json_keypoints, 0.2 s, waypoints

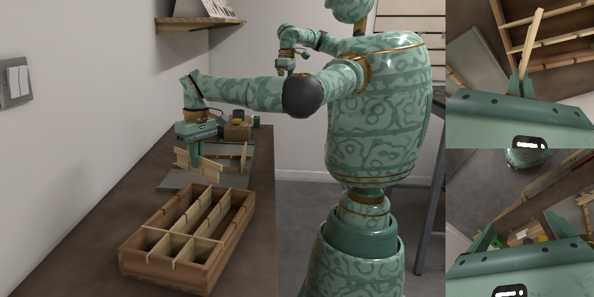R 376 -167 248, 0 0 -100, 0 100 0, 110. L 409 501 137, 1 0 -100, 33 95 0, 5. Base. Camera -68 1288 497, 43 -84 -33, -89 -45 0
{"right": {"points": [376.4, -166.8, 368.2, 376.2, -231.7, 248.1, 376.1, -101.7, 248.2]}, "left": {"points": [407.9, 501.5, 257.4, 413.0, 513.2, 137.4, 404.7, 489.3, 137.4]}, "base": [0.0, 0.0, 0.000]}

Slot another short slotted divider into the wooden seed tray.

{"right": {"points": [376.2, -166.7, 368.2, 376.1, -231.7, 248.2, 376.0, -101.7, 248.2]}, "left": {"points": [382.3, 546.7, 257.9, 385.0, 556.5, 137.9, 381.3, 536.6, 137.9]}, "base": [0.0, -0.1, 0.000]}
